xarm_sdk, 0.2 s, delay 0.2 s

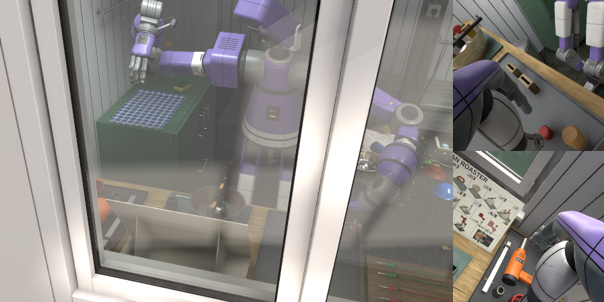R 284 -424 477, 0 0 -100, 100 0 0, 96, tips 15 -12 123, 21 106 124, 4 106 125, -13 107 122. L 376 315 62, 0 0 -100, 30 95 0, 18, tips 15 -24 124, 15 -70 125, 6 -43 74, -10 -40 66. Base. Camera 1697 146 1087, -84 -16 -51, -22 97 5
right.set_servo_cartesian([284.3, -423.8, 476.8, 179.8, -0.2, 90.0])
right.set_gripper_position(850)
right.move_thumb(14.9, -12.0, 123.1)
right.move_index(21.1, 105.6, 124.2)
right.move_middle(3.9, 106.3, 125.3)
right.move_ring(-12.5, 106.7, 121.6)
left.set_servo_cartesian([376.1, 315.0, 61.9, -180.0, 0.0, 162.3])
left.set_gripper_position(160)
left.move_thumb(14.8, -23.5, 124.5)
left.move_index(15.3, -69.8, 125.2)
left.move_middle(6.1, -43.4, 74.3)
left.move_ring(-10.0, -40.2, 66.5)
base.move(0.0, 0.0, 0.0)

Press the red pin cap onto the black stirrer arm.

right.set_servo_cartesian([284.2, -423.7, 476.9, 179.8, -0.2, 90.0])
left.set_servo_cartesian([376.1, 315.2, 47.3, -180.0, 0.0, 162.8])
left.set_gripper_position(163)
left.move_thumb(15.0, -23.2, 124.5)
left.move_index(15.3, -70.9, 125.5)
left.move_middle(6.1, -43.2, 74.3)
left.move_ring(-10.0, -41.0, 66.1)
base.move(0.0, 0.1, 0.0)
